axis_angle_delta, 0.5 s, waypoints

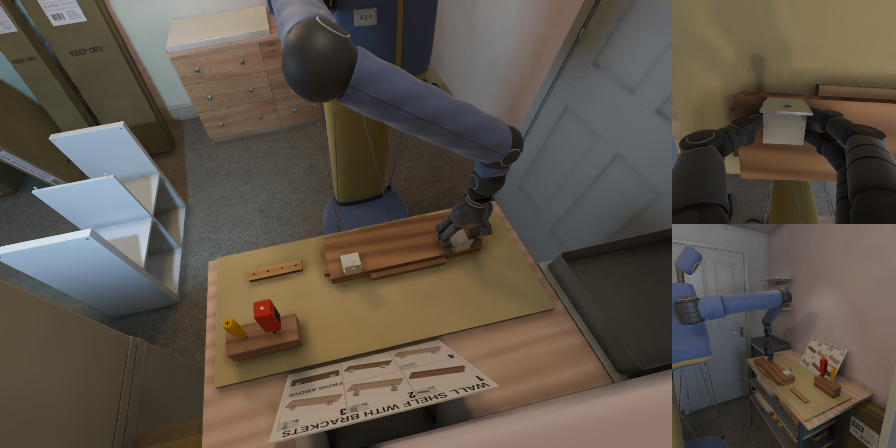R 702 90 75, 0 -1 -100, -3 -100 1, 49, tips 0 -36 176, 15 36 178, -15 36 178. Camera 1126 -333 914, -57 7 -82, 22 97 -7

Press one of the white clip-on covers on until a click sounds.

position: 0.0 -0.1 0.2; rotation: 0.97 0.23 0.02 0.2; gripper: 5.0; thumb: 0.0 -0.1 0.0; index: 0.0 0.1 0.0; middle: 0.0 0.1 0.0
